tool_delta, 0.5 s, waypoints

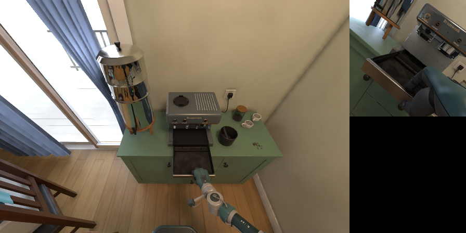R 117 809 270, -13 92 38, -19 -40 90, 6, tips 15 31 123, 20 54 125, 3 50 126, -12 47 122, -27 49 109. Base. Head 0 47. Camera 1606, 0 73 68, 100 0 0

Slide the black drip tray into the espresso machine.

R465636563500501501494t495538481i499481491m503487492r502493497l499498499 B500500500
